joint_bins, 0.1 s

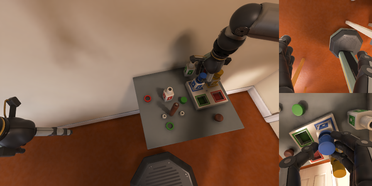R joints 111 42 -117 94 -75 14 158, 565 -275 142, 1 1 -100, 95 -30 0, 30, tips 0 -23 145, 23 19 145, 0 26 147, -23 17 145. L joints -10 132 15 123 -65 34 -130, 411 380 278, 0 0 -100, 0 -100 0, 126, tips 0 76 145, 23 -74 147, 0 -74 147, -23 -74 147. Torso joints 692. Base. Camera 295 65 707, 41 -4 -91, -22 -97 -6

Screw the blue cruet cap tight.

129 128 126 128 129 129 108 63 128 127 127 128 128 128 128 128 128 128 129 128 128 128 128 128 128 128 128 255 128 128 128 128 128 128 128 128 128 128 128 128 128 128 128 128
